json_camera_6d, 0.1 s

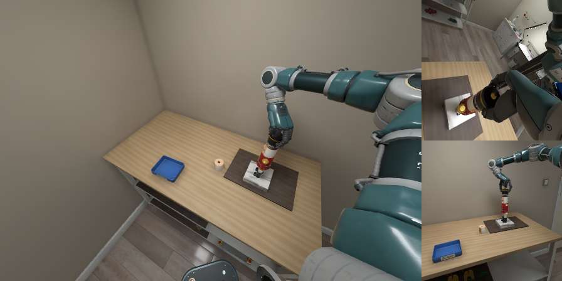R 259 -11 557, 0 70 72, 24 70 -67, 48, tips 15 13 124, 24 77 126, 6 76 125, -11 43 56, -22 41 51. Base. Camera 712, 0 -69 -72
{"arm": {"position": [0.259, -0.011, 0.557], "rotation": [0.970, -0.175, 0.169, 0.243, 0.697, -0.674], "gripper": 0.048, "thumb": [0.015, 0.013, 0.124], "index": [0.024, 0.077, 0.126], "middle": [0.006, 0.076, 0.125], "ring": [-0.011, 0.043, 0.056], "little": [-0.022, 0.041, 0.051]}, "base": [0.000, 0.000, 0.000]}

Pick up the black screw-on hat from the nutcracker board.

{"arm": {"position": [0.259, -0.008, 0.560], "rotation": [0.970, -0.174, 0.169, 0.243, 0.698, -0.674], "gripper": 0.033, "thumb": [0.016, 0.033, 0.121], "index": [0.022, 0.067, 0.124], "middle": [0.006, 0.068, 0.123], "ring": [-0.011, 0.044, 0.055], "little": [-0.021, 0.041, 0.051]}, "base": [0.000, 0.000, 0.000]}
